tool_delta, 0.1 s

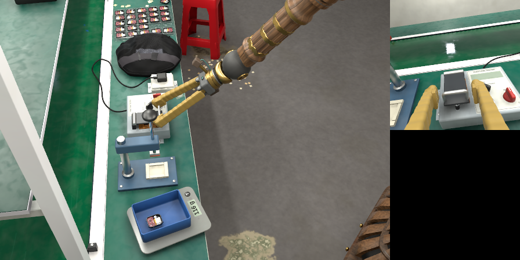R -143 1027 1062, -83 55 -10, -12 0 99, 74. Camera 1124, -1 73 69, 100 2 0

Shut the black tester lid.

R504500484500499500500
